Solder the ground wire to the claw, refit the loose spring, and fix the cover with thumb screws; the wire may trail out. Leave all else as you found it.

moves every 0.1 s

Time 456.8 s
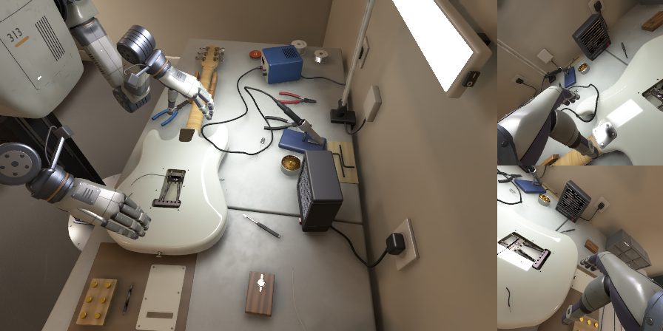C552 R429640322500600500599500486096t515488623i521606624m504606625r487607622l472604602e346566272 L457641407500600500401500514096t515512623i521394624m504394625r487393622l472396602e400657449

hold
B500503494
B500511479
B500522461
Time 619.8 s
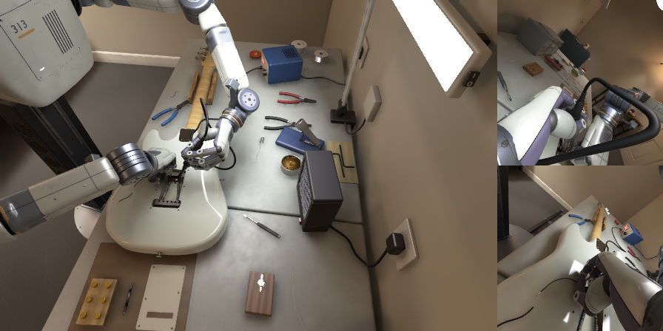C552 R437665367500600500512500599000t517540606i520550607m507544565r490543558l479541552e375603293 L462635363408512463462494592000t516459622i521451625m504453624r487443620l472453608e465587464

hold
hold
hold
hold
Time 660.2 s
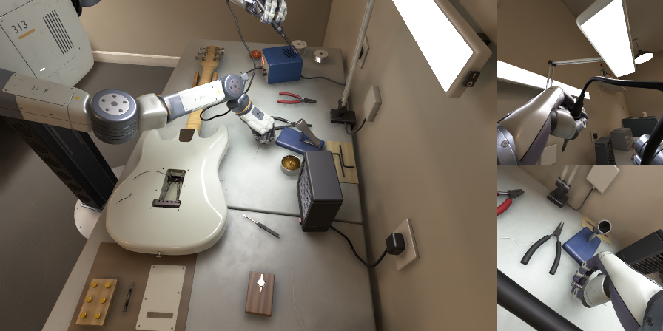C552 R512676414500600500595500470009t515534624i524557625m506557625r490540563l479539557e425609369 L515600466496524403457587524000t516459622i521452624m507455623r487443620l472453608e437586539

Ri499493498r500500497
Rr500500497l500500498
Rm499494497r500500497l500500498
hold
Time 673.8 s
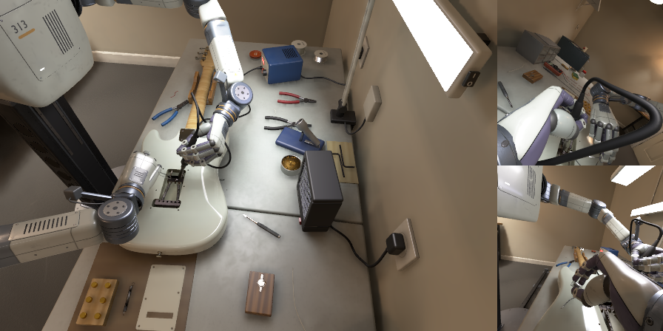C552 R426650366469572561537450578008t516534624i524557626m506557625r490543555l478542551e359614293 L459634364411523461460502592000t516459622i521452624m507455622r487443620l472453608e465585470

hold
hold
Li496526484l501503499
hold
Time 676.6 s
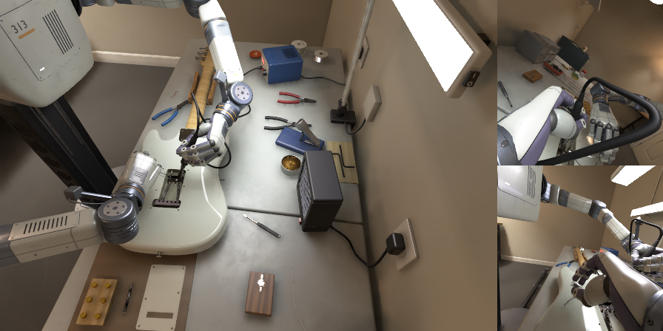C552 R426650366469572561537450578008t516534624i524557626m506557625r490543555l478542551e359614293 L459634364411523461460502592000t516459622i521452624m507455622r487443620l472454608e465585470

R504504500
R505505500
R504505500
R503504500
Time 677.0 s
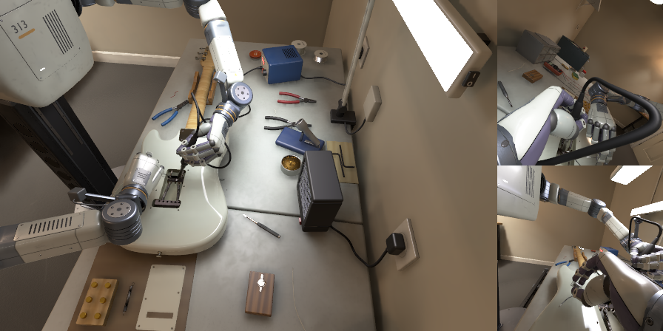C552 R428651366469572562537450578008t516534624i524557626m506557625r490543555l478542551e361616293 L459634364411523461460502592000t516459622i521452624m507455622r487443620l472454608e465585470

R502503500
hold
hold
hold
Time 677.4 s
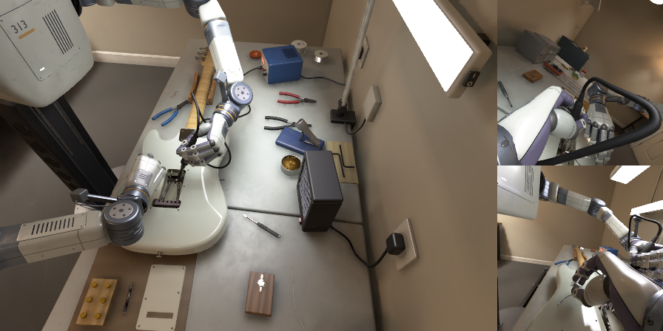C552 R428652366469572561537450578008t516534624i524557626m506557625r490543555l478542551e361616294 L459634364411523461460502592000t516459622i521452624m507455622r487443620l472454608e465585470

hold
hold
hold
R500500501
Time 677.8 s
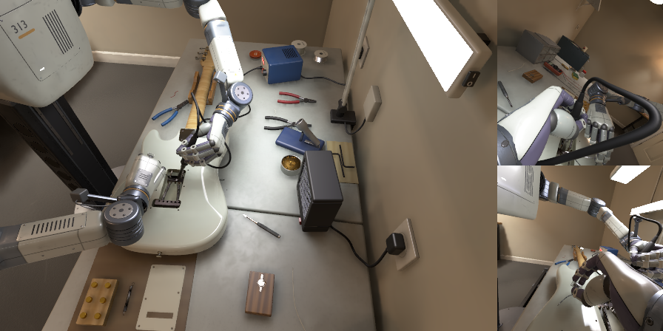C552 R428652366469572561537450578008t516534624i524557626m506557625r490543555l478542551e361616294 L459634364411523461460502592000t516459622i521452624m507455622r487443620l472454608e465585470

hold
R501500501
R501500501
hold
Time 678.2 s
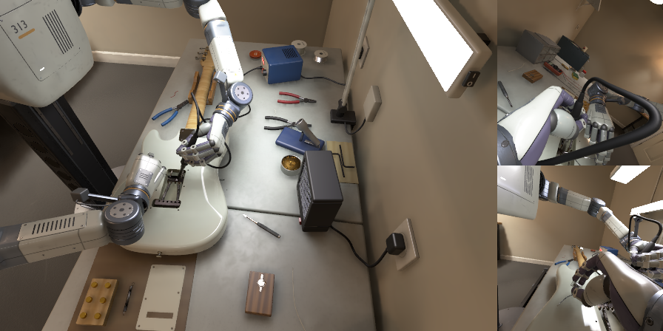C552 R428652366469572561537450578008t516534624i524557626m506557625r490543555l478542551e361616294 L459634364411523461460502592000t516459622i521452624m507455622r487443620l472454608e465585470

hold
hold
hold
hold
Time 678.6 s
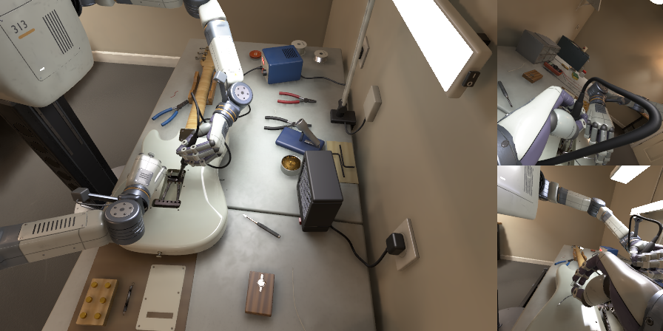C552 R428652366469572561537450578008t516534624i524557626m506557625r490543555l478542551e361616294 L459634364411523461460502592000t516459622i521452624m507455622r487443620l472454608e465585470

hold
hold
hold
Li496525485l500502499
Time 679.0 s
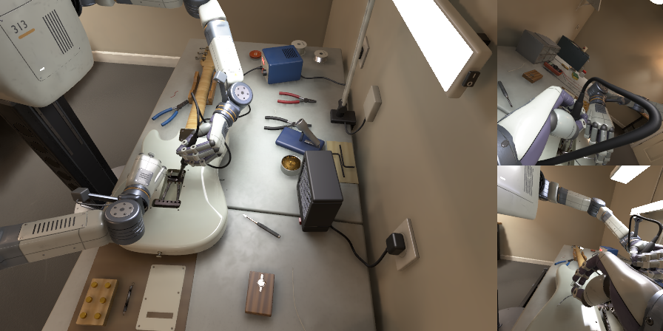C552 R428652366469572561537450578008t516534624i524557626m506557625r490543555l478542551e361616294 L459634364411523461460502592000t516459622i521452624m507455622r487443620l472454608e465585470

hold
hold
L499500500
hold
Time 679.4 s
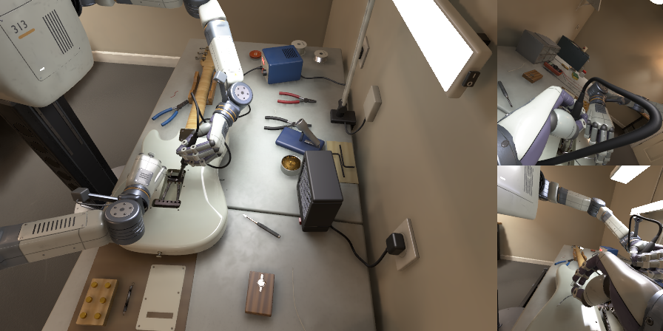C552 R428652366469572561537450578008t516534624i524557626m506557625r490543555l478542551e361616294 L459634364411523461460502592000t516459622i522452624m507455622r487443620l472453608e465585470

L499500500
L499500500
R501500500 L498500500
hold
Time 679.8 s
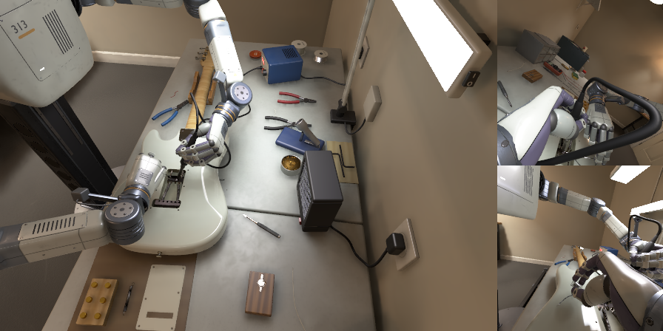C552 R428652366469572561537450578008t516534624i524557626m506557625r490543555l478542551e361616294 L458634364411523461460502592000t516459622i522452624m507455622r487443620l472453608e465585470

hold
L499500500
hold
hold
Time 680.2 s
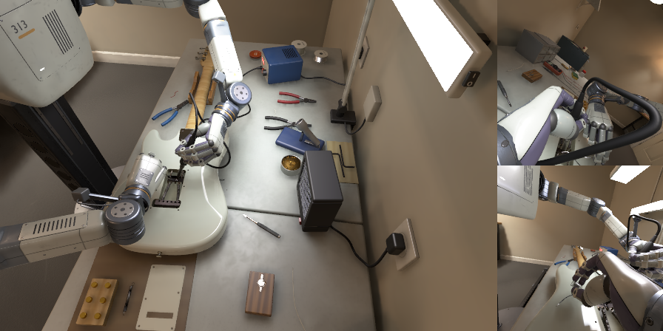C552 R429652366469572561537450578008t516534624i524557626m506557625r490543555l478542551e362616294 L458634364411523461460502592000t516459622i522452624m507455622r487443620l472453608e465585470

hold
hold
hold
hold
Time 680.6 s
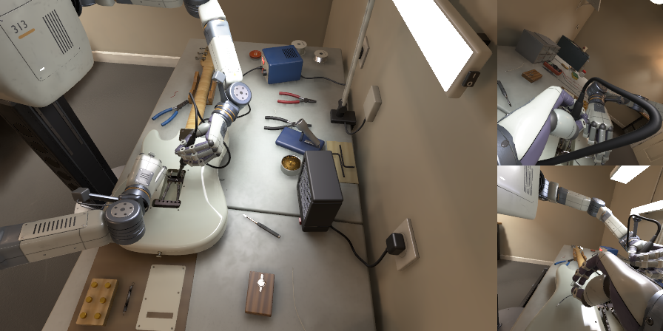C552 R429652366469572561537450578008t516534624i524557626m506557625r490543555l478542551e362616294 L458634364411523461460502592000t516459622i522452624m507455622r487443620l472453608e465585470

hold
hold
hold
hold
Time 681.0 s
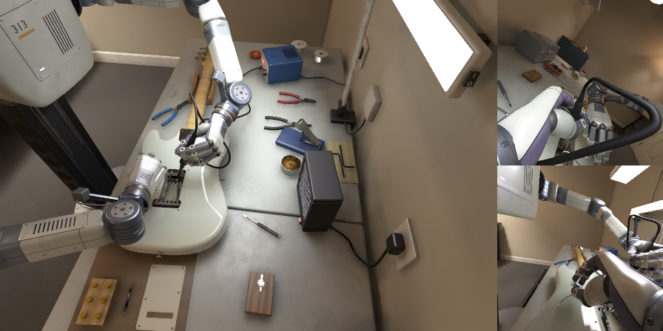C552 R429652366469572561537450578008t516534624i524557626m506557625r490543555l478542551e362616294 L458634364411523461460502592000t516459622i522452624m507455622r487443620l472453608e465585470

hold
hold
hold
hold
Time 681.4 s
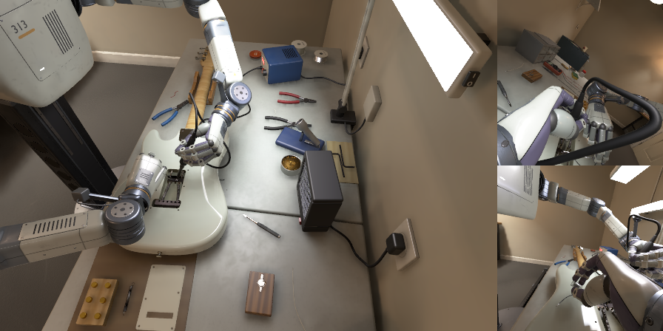C552 R429652366469572561537450578008t516534624i524557626m506557625r490543555l478542551e362616294 L458634364411523461460502592000t516459622i522452624m507455622r487443620l472453608e465585470

hold
R500499501
R500498501
hold
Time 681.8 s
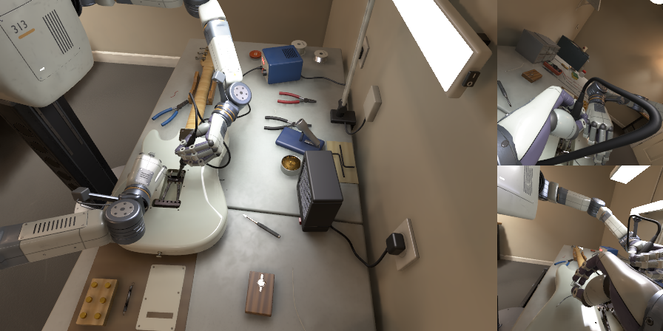C552 R429652366469572561537450578008t516534624i524557626m506557625r490543555l478542551e362616294 L458634364411523461460502592000t516459622i522452624m507455622r487443620l472453608e465585470

hold
R501499501
hold
hold
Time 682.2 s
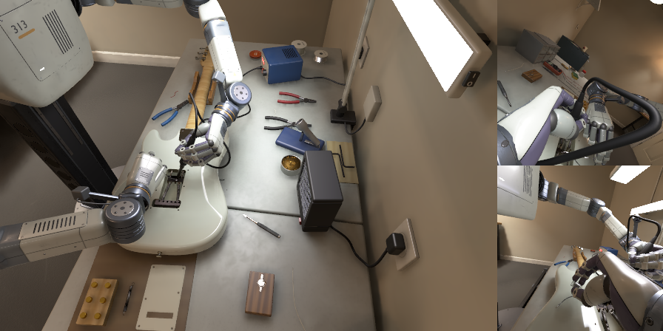C552 R429652367469572561537450578008t516534624i524557626m506557625r490543555l478542551e362616294 L458634364411523461460502592000t516459622i522452624m507455622r487443620l472453608e465585470

hold
hold
hold
hold
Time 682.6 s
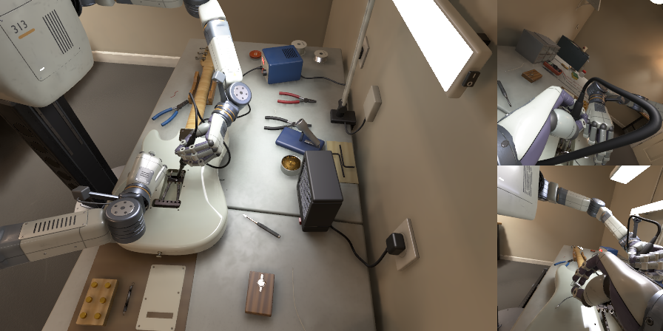C552 R429652367469572561537450578008t516534624i524557626m506557625r490543555l478542551e362616294 L458634364411523461460502592000t516459622i522452624m507455622r487443620l472453608e465585470

hold
hold
hold
hold
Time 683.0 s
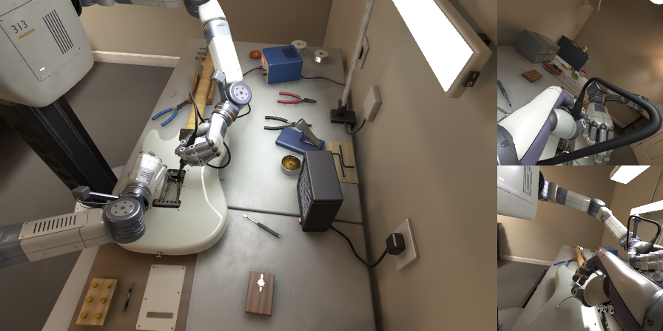C552 R429652367469572561537450578008t516534624i524557626m506557625r490543555l478542551e362616294 L458634364411523461460502592000t516459622i522452624m507455622r487443620l472453608e465585470

hold
hold
hold
hold
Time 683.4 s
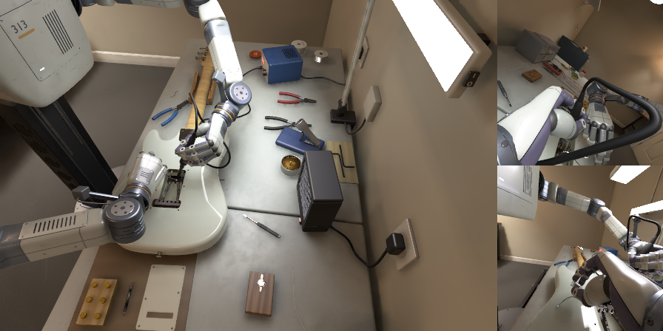C552 R429652367469572561537450578008t516534624i524557626m506557625r490543555l478542551e362616294 L458634364411523461460502592000t516459622i522452624m507455622r487443620l472453608e465585470

hold
hold
hold
hold
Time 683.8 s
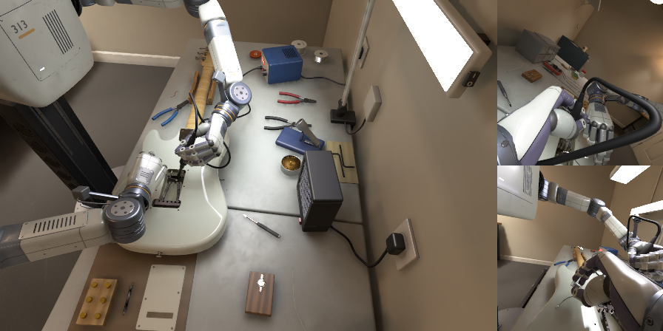C552 R429652367469572561537450578008t516534624i524557626m506557625r490543555l478542551e362616294 L458634364411523461460502592000t516459622i522452624m507455622r487443620l472453608e465585470

hold
hold
R499500499
R498500498
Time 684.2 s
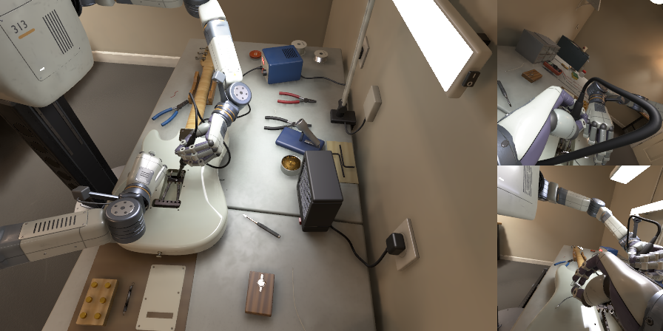C552 R429652367469572561537450578008t516534624i524557626m506557625r490543555l478542551e362616294 L458634364411523461460502592000t516459622i522452624m507455622r487443620l472453608e465585470

R497501497 L500500501
R498501497
R499502499
R500502500 L500500501
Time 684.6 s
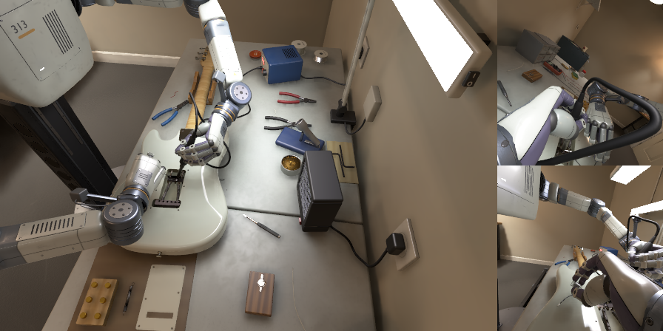C552 R428652366469573561537450578008t516534624i524557626m506557625r490543555l478542551e361616294 L458634365411523461460502592000t516459622i522452624m507455622r487443620l472453608e465585471

R501502501
R501501502
hold
R500500502
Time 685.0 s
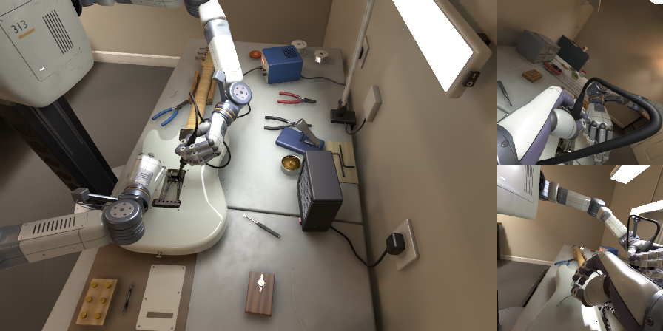C552 R428652366469572561537450578008t516534624i524557626m506557625r490543555l478542551e361616294 L458634365411523461460502592000t516459622i522452624m507455622r487443620l472453608e465585471

hold
hold
hold
hold
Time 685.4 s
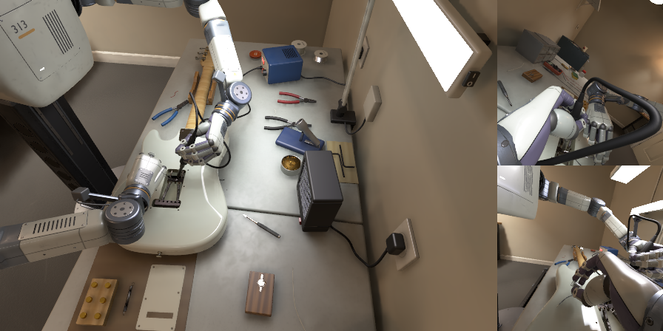C552 R428652366469572561537450578008t516534624i524557626m506557625r490543555l478542551e361616294 L458634365411523461460502592000t516459622i522452624m507455622r487443620l472453608e465585471

hold
hold
hold
hold
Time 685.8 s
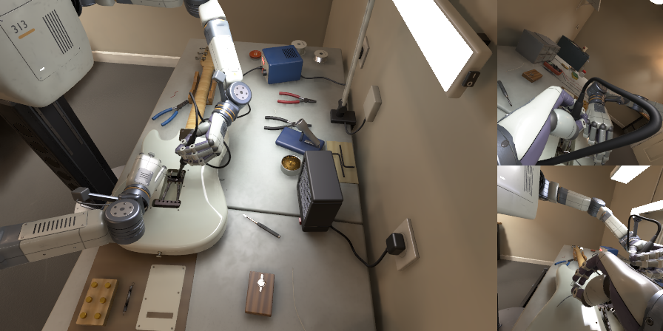C552 R428652366469572561537450578008t516534624i524557626m506557625r490543555l478542551e361616294 L458634365411523461460502592000t516459622i522452624m507455622r487443620l472453608e465585471

hold
hold
hold
L500500499
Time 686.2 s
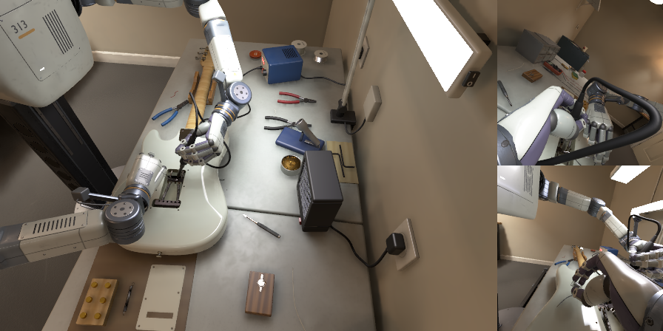C552 R428652366469572561537450578008t516534624i524557626m506557625r490543555l478542551e361616294 L458634365411523461460502592000t516459622i522452624m507455622r487443620l472453608e465585471

Rt500512496i499495498
hold
hold
hold
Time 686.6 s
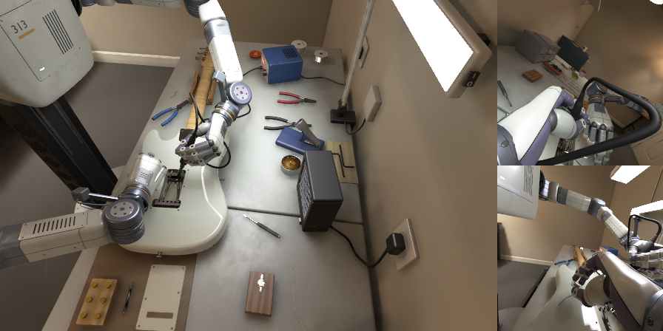C552 R428652366469572561537450578008t515534624i524557626m506557625r490543555l478542551e361616294 L458634365411523461460502592000t516459622i522452624m507455622r487443620l472453608e465585471

hold
hold
hold
hold
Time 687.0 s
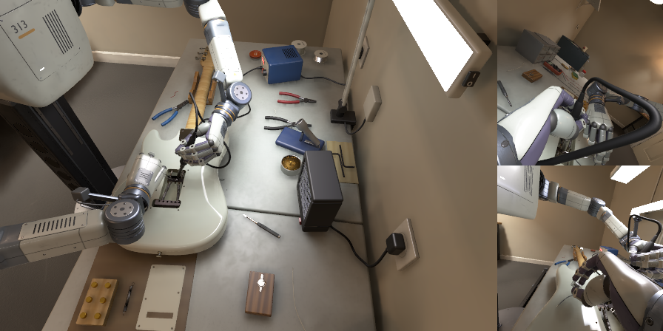C552 R428652366469572561537450578008t515534624i524557626m506557625r490543555l478542551e361616294 L458634365411523461460502592000t516459622i522452624m507455622r487443620l472453608e465585471

hold
hold
hold
hold
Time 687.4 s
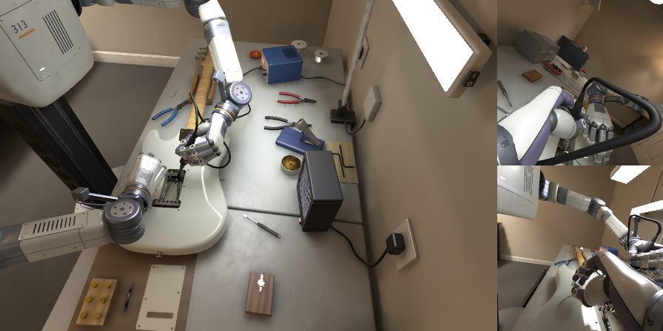C552 R428652366469573561537450578008t515534624i524557626m506557625r490543555l478542551e361616294 L458634365411523461460502592000t516459622i522452624m507455622r487443620l472453608e465585471

hold
hold
hold
hold
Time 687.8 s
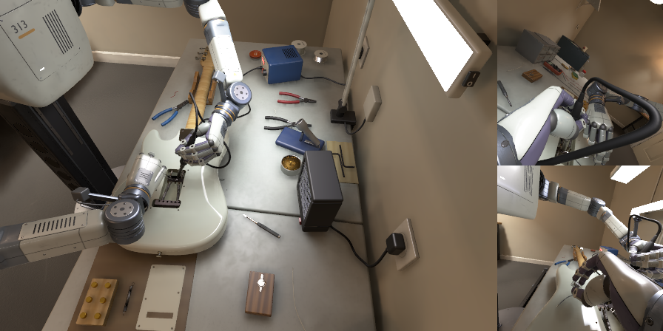C552 R428652366469573561537450578008t515534624i524557626m506557625r490543555l478542551e361616294 L458634365411523461460502592000t516459622i522452624m507455622r487443620l472453608e465585471

R499500500
hold
R498500501
hold
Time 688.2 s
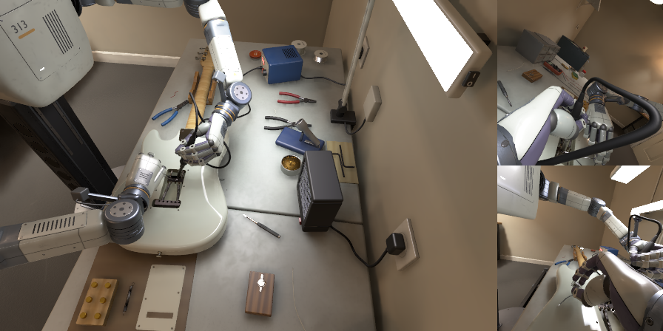C552 R428652366469572561537450578008t515534624i524557626m506557625r490543555l478542551e361616294 L458634365411523461460502592000t516459622i522452624m507455622r487443620l472453608e465585471

R498500501
R498500500
R498500500
R498500500
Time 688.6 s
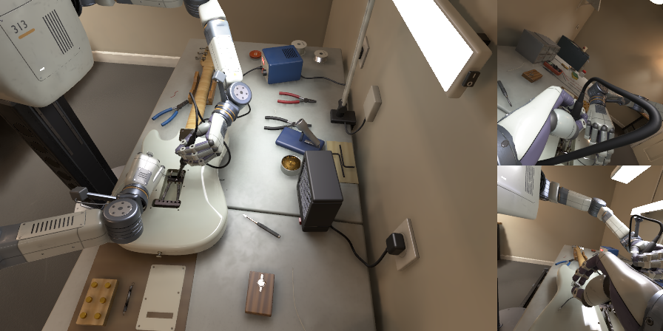C552 R427652367469573561537450578008t515534624i524557626m506557625r490543555l478542551e361616294 L458634365411523461460502592000t516459622i522452624m507455622r487443620l472453608e465585471

hold
hold
hold
Rt502511497
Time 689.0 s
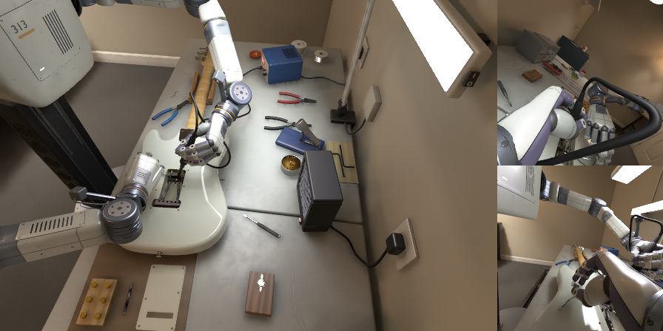C552 R427652367469572561537450578008t515534624i524557626m506557625r490543555l478542551e360616294 L458634365411523461460502592000t516459622i522452624m507455622r487443620l472453608e465585471

hold
hold
hold
hold
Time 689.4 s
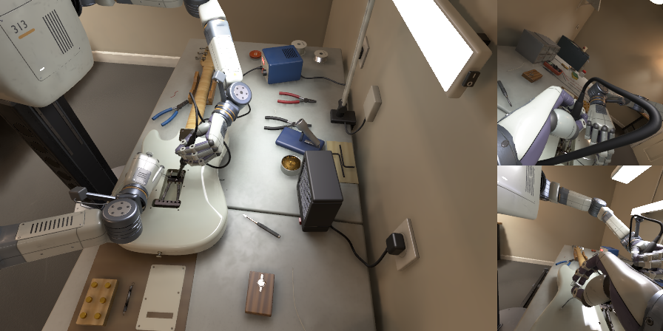C552 R427652367469572561537450578009t516534624i524557626m506557625r490543555l478542551e360616294 L458634365411523461460502592000t516459622i522452624m507455622r487443620l472453608e465585471

hold
L500498500
L501496500
L502493500
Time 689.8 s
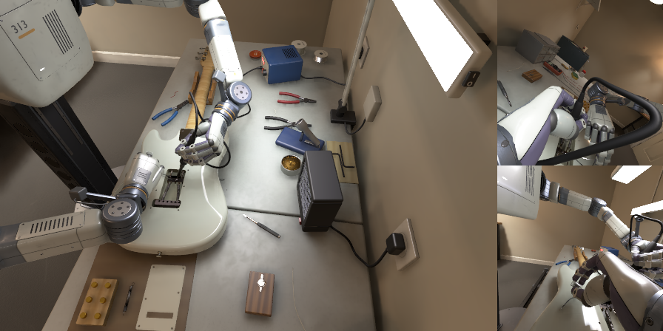C552 R427652367469572561537450578009t516534624i524557626m506557625r490543555l478542551e360616294 L458634365411523461460502592000t516459622i522452624m507455622r487443620l472453608e466585471

L504490500
L506486500
L509481501
L514476503499500499500
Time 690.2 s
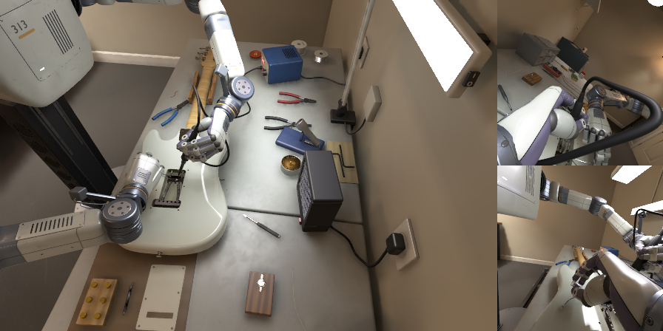C552 R427652367469572561537450578009t516534624i524557626m506557625r490543555l478542551e360616294 L460629365411523461460502592000t516459622i522452624m507455622r487443620l472453608e466582471

L518470506498498498500
L522466515496494493500e500477521
L525462524494490488500
L528461533492486483500
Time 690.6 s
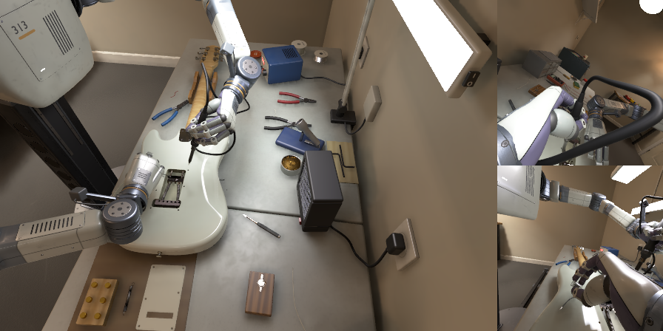C552 R427653367469572562537450578009t516534624i524557626m506557625r490543555l478542551e360617294 L468617369416528454455510589000t516459622i522452624m507455622r487443620l472453608e466574478

L528462537490485481500
L529468541489484480500
L529475545489484479500
L529486548489484480500
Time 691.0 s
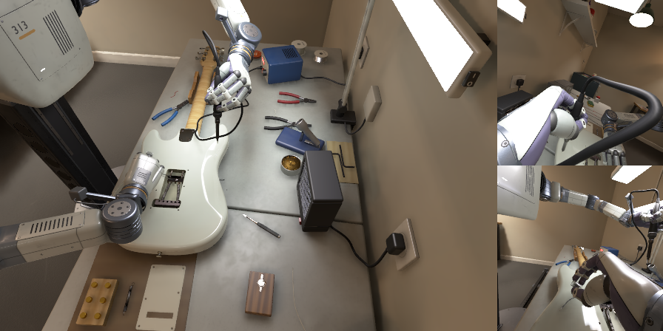C552 R427652367469572562537450578009t516534624i524557626m506557625r490543555l478542551e360616294 L480605383435539434444534575000t516459622i522452624m507455622r487443620l472453608e462571500

L528494552489484480500
L528500553489484480500
L527502553490483480500
L526508552490484480500
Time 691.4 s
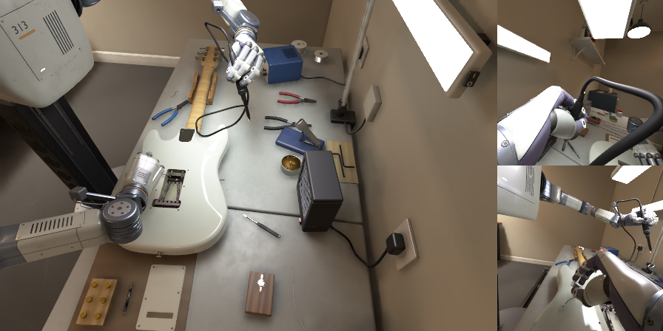C552 R427652367469572562537450578009t516534624i524557626m506557625r490543555l478542551e360616294 L492604401462542417442559556000t516459622i522452624m507455622r487443620l472453608e454580520

L524516549490484481500e475531532
L522528545490485481500
R500500500 L520538540491486482500
L519544532492488485500
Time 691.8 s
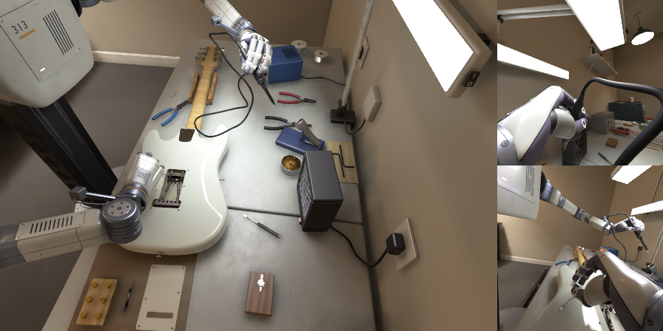C552 R427652367469573561537450578009t516534624i524557626m506557625r490543555l478542551e360616294 L502612418489537408449578537000t516459622i522452624m507455622r487443620l472453608e445592529

L520544523493490487500
L520536509495494492500
L519526498
L512513494
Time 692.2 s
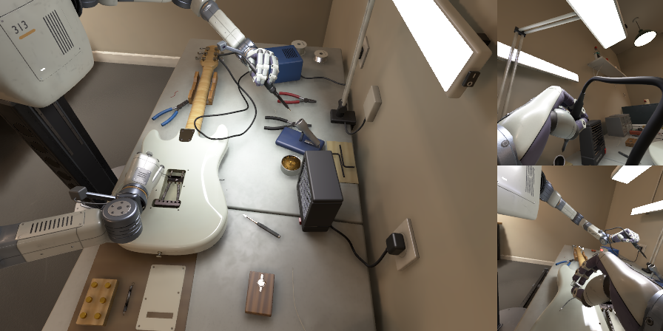C552 R427652367469573561537450578009t516534624i524557626m506557625r490543555l478542551e360616294 L510626423502530405456586526000t516459622i522452624m507455622r487443620l472453608e446603526

L505505496
hold
hold
hold
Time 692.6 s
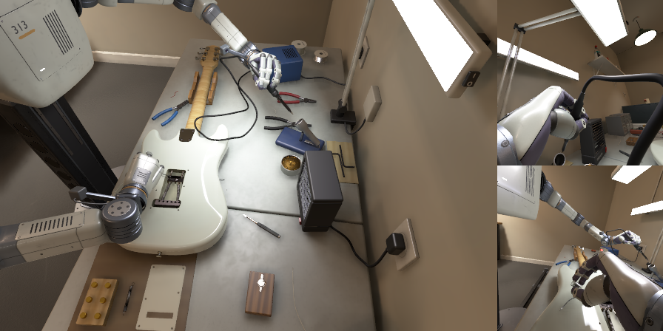C552 R427652367469573561537450578009t516534624i524557626m506557625r490543555l478542551e360616294 L511627422502530405456586527000t516459622i522452624m507455622r487443620l472453608e446604524

hold
hold
hold
L506506498
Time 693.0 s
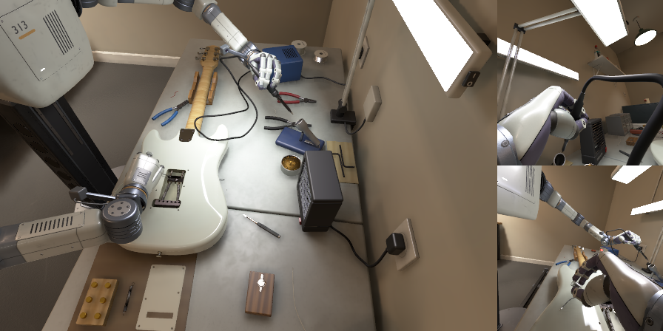C552 R427652367469572561537450578009t516534624i524557626m506557625r490543555l478542551e360616294 L511627422502530405456586527000t516459622i522452624m507455622r487443620l472453608e446604524

L513513494
Rt500512496 L517518491501500501500
L518517490
L517516491
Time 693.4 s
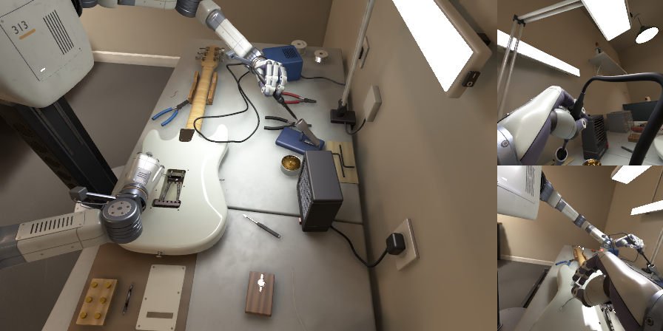C552 R427652367469572561537450578008t515534624i524557626m506557625r490543555l478542551e360616294 L516633420501531405455585527000t516459622i522452624m507455622r487443620l472453608e450606518

L517515491
L516515491
L514513492
L508509495
